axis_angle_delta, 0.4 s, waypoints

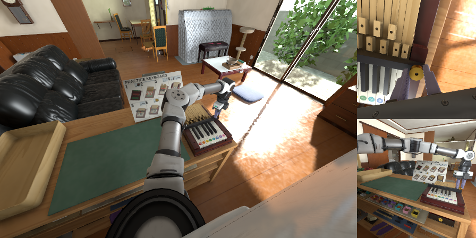R 685 -481 104, 1 1 -100, 43 -90 0, 27. Base. Camera 245 -30 660, 65 -25 -72, -37 -93 0

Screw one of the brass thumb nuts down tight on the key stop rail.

position: 0.1 0.1 0.1; rotation: 0.01 0.00 -1.00 51.8; gripper: 2.2
base: 0.0 0.0 0.0
